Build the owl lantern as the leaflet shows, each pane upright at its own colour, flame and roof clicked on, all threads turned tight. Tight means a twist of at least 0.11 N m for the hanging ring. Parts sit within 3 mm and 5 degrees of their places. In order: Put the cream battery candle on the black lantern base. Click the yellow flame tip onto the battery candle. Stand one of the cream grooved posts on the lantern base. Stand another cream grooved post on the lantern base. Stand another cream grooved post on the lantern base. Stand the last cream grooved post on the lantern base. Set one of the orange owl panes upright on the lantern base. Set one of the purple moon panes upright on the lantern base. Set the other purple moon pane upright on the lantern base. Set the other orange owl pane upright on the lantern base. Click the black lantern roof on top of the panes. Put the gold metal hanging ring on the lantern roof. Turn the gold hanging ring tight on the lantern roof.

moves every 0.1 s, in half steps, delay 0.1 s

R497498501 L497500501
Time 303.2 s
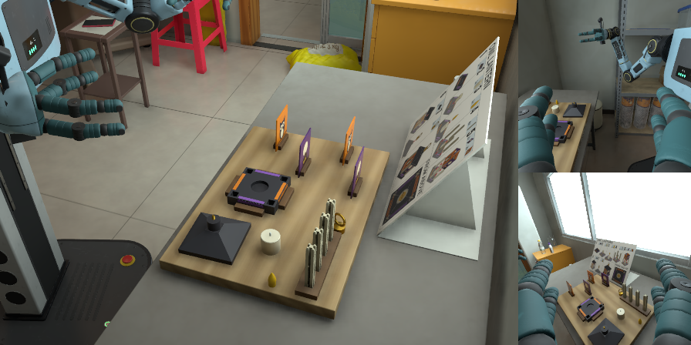C538 R443593414588507546545511412112t519434631i519566631m481566631r481434631e370655417 L462612549470507405405502530112t519566631i519434631m481434631r481566631e413647614

B503500497
B511499491
B523498481
B534497472
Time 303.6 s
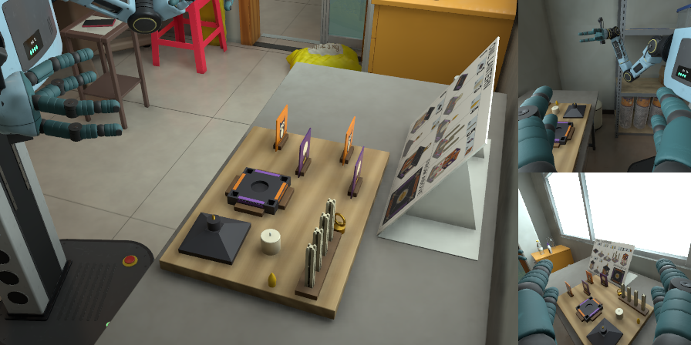C538 R443592412589507545544511411112t519434631i519566631m481566631r481434631e370655417 L464612547468507405405502532112t519566631i519434631m481434631r481566631e416647613

B543495465
B550494459
L500498500 B554494455
B556494453
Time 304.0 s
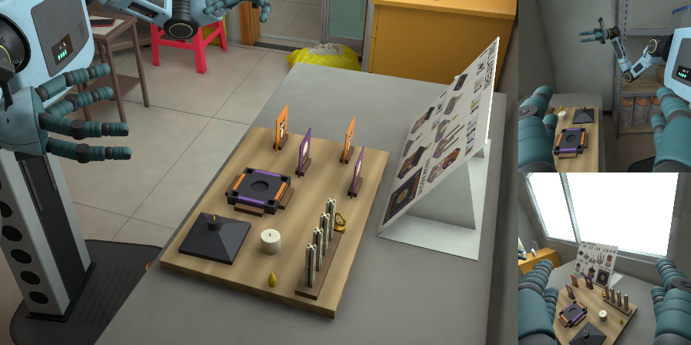C538 R450593399593507535534511407112t519434631i519566631m481566631r481434631e377655412 L486612531458507409409501542112t519566631i519434631m481434631r481566631e442647603

B555493454
B552494457
B547495462
B539496468
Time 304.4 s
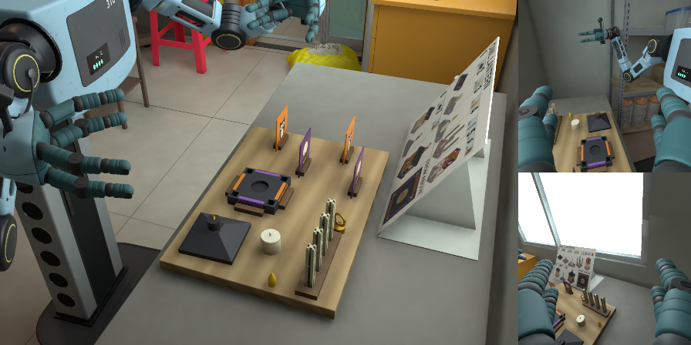C538 R456593382597507522521512403112t519434631i519566631m481566631r481434631e385655406 L509612508446507416416501554112t519566631i519434631m481434631r481566631e475647586

B529497475
B518498484
hold
hold
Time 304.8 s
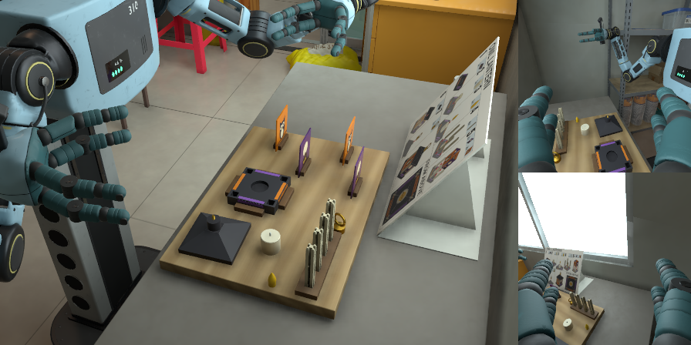C538 R457593374598507516515512402112t519434631i519566631m481566631r481434631e388655401 L518612496441507420419501559112t519566631i519434631m481434631r481566631e492647574

hold
hold
hold
hold
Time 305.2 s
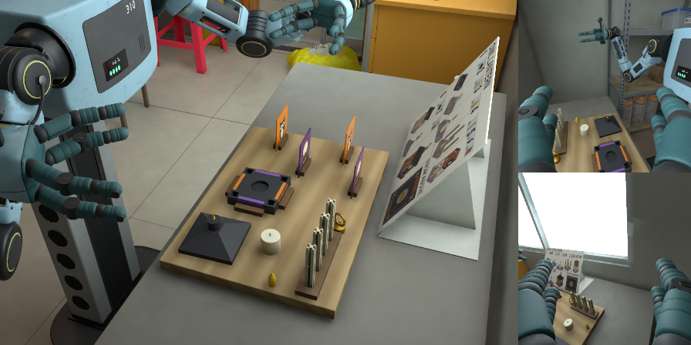C538 R457593374598507516515511402112t519434631i519566631m481566631r481434631e388655401 L517612497441507419419502559112t519566631i519434631m481434631r481566631e492647574

hold
hold
hold
R499490502e500490500 L499490502e501490498
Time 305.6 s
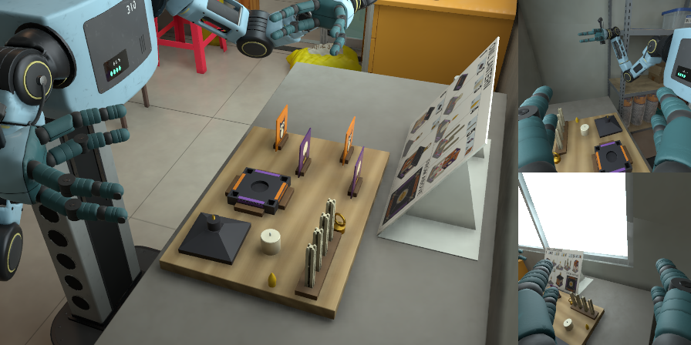C538 R457593374598507516515511402112t519434631i519566631m481566631r481434631e388655401 L518612497441507419419502559112t519566631i519434631m481434631r481566631e492647574

R499476502e500476500 L499476502e501476498
R499456502e501458498 L499458502e501458498
R498440504e500444496 L496442503e503446499
R498430504e500436491 L496430503e505438498
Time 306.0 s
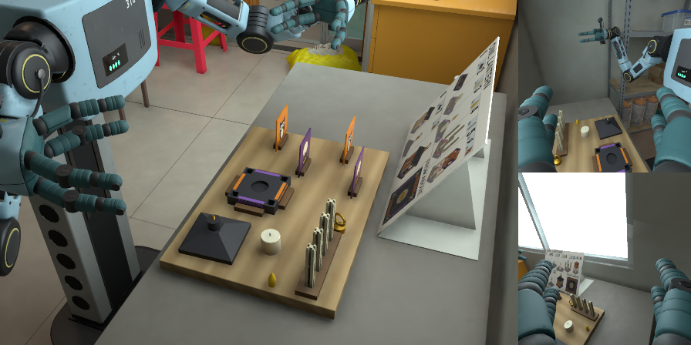C538 R457589374598507516515512402112t519434631i519566631m481566631r481434631e388652401 L518608497441507419419501559112t519566631i519434631m481434631r481566631e492644574

R498434504e499438493 L499434502e504440497
R499440502e499442497 L499440502e504444497
R499444502e501444498 L499444502e501446498
R499446502e502446501 L499446502e500446500
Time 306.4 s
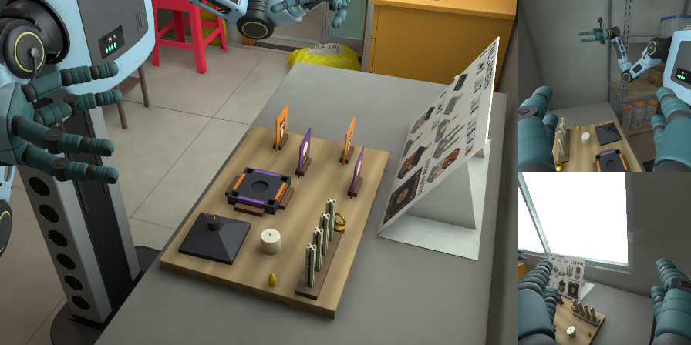C538 R457578374598507516515512402112t519434631i519566631m481566631r481434631e388642400 L518597497441507419419501559112t519566631i519434631m481434631r481566631e493634574

R496446503e502446501 L498446504e500446500
R496446503e499446502 L498446504e500446500
R496448503e500448504 L498450504e498448499
R499458502e500454509 L497460501e496452500
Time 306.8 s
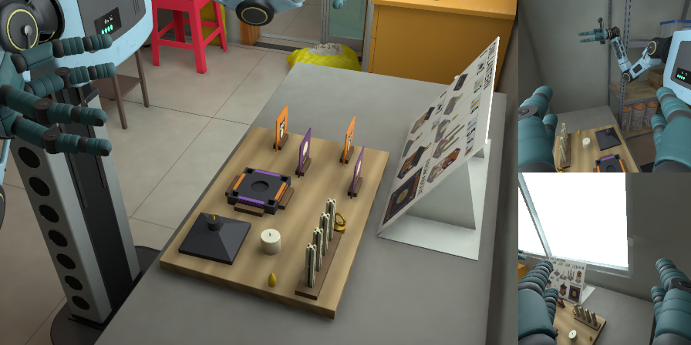C538 R457570374598507516515512402112t519434631i519566631m481566631r481434631e388633400 L518588497441507419419501559112t519566631i519434631m481434631r481566631e493625574

L497476501
hold
hold
hold
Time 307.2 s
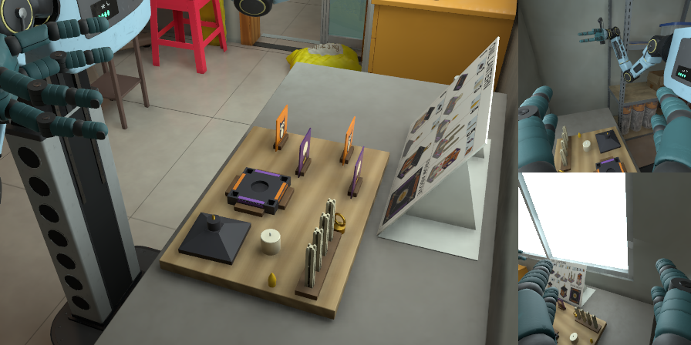C538 R457566374598507516515512402112t519434631i519566631m481566631r481434631e388628401 L518585497441507419419501559112t519566631i519434631m481434631r481566631e492619574

R505512512498498504500t500506500i500494500m500494500r500506500 L500514509505496498500t500494500i500506500m500506500r500494500
R512532525496496507500t500512500i500488500m500488500r500512500 L499538518515488497500t500488500i500512500m500512500r500488500
R524562543493492512500t500512500 L501572530528476495500t500488500i500512500m500512500r500488500
R535584556489488517500t500511500i500489500m500489500r500511500 L502600542542464494500t500489500i500511500m500511500r500489500
R543602567486486522500t500511500i500489500m500489500r500511500 L501620548553456491500t500489500i500511500m500511500r500489500
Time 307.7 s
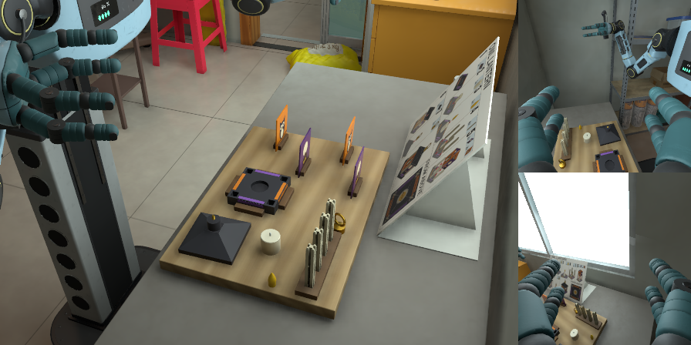C538 R459570377598510518517510402096t519445631i519556632m481556632r481444632e388630403 L518590498446513417416499554096t519556631i519443631m481443631r481557631e490620578

R545610571484484525500t500511500i500489500m500489500r500511500 L500628550561452488500t500489500i500511500m500511500r500489500
R547614572485482528500t500511500i500489500m500489500r500511500 L501628548566450488500t500489500i500511500m500511500r500489500
R547614572484482530500t500511500i500489500m500490500r500510500 L500626546568448489500t500499500i500501500m500501500r500499500
R548616570484480530500t500510500i500489500m500489500r500511500 L501628544568446489500t500490499i500515499m500515499r500485499
